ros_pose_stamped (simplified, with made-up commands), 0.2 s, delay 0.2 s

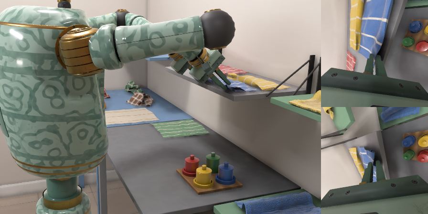R 537 -104 1163, 74 -5 -68, -67 7 -74, 10. L 548 66 1164, 74 -7 -67, -67 4 -74, 7. Base. Camera -145 -1124 1408, 39 88 -26, 92 -40 1
right_pose: {position: {x: 0.5372, y: -0.1036, z: 1.1626}, orientation: {x: -0.618, y: 0.676, z: -0.290, w: 0.279}}
right_gripper: {position: 0.0101}
left_pose: {position: {x: 0.5485, y: 0.0660, z: 1.1638}, orientation: {x: -0.620, y: 0.670, z: -0.305, w: 0.270}}
left_gripper: {position: 0.0074}
base: {forward: 0.0000, left: 0.0000, turn_left: 0.000}

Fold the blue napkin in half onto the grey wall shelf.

right_pose: {position: {x: 0.5347, y: -0.1035, z: 1.1641}, orientation: {x: -0.618, y: 0.676, z: -0.290, w: 0.279}}
right_gripper: {position: 0.0196}
left_pose: {position: {x: 0.5467, y: 0.0661, z: 1.1656}, orientation: {x: -0.620, y: 0.670, z: -0.305, w: 0.270}}
left_gripper: {position: 0.0197}
base: {forward: 0.0000, left: 0.0002, turn_left: 0.000}
